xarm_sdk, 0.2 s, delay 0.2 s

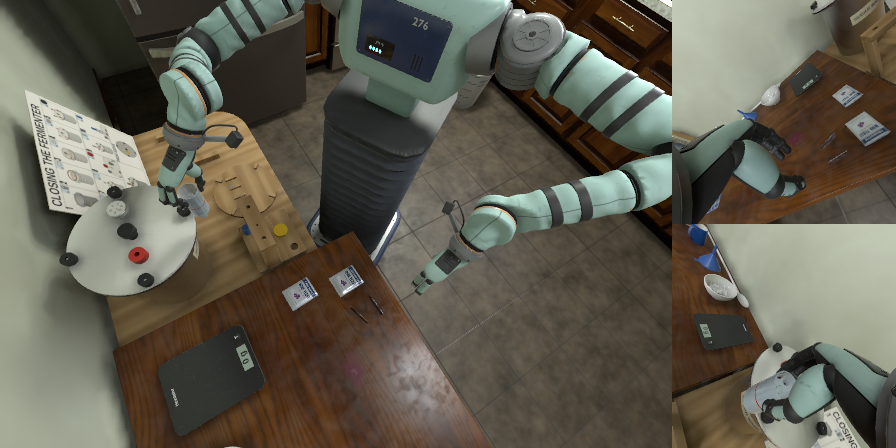R 549 -200 338, -1 0 -100, 99 -12 -1, 31, tips 13 17 104, 18 60 105, 3 60 105. L 411 289 223, 0 0 -100, -97 26 0, 32, tips 13 -17 104, 17 -61 105, 3 -62 105. Base. Camera 696 170 868, -41 -16 -90, -50 87 7
right.set_servo_cartesian([548.8, -200.1, 338.0, -179.2, 0.2, 82.9])
right.set_gripper_position(322)
right.move_thumb(13.2, 16.9, 104.3)
right.move_index(18.2, 59.7, 105.1)
right.move_middle(3.2, 60.3, 105.2)
left.set_servo_cartesian([411.3, 288.9, 222.5, 179.8, -0.1, -105.1])
left.set_gripper_position(342)
left.move_thumb(12.5, -16.7, 104.4)
left.move_index(17.5, -61.4, 105.1)
left.move_middle(3.3, -62.1, 105.4)
base.move(0.0, 0.0, 0.0)

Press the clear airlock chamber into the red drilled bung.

right.set_servo_cartesian([633.8, -227.9, 362.1, -179.6, 0.0, 82.0])
right.set_gripper_position(166)
right.move_thumb(14.9, 37.5, 98.3)
right.move_index(17.5, 46.4, 101.5)
right.move_middle(3.5, 51.8, 102.5)
left.set_servo_cartesian([411.3, 288.8, 222.5, 179.8, -0.1, -105.1])
left.set_gripper_position(346)
left.move_thumb(12.5, -16.4, 103.7)
left.move_index(17.4, -61.3, 105.0)
left.move_middle(3.3, -62.3, 105.4)
base.move(0.1, 0.1, 0.0)
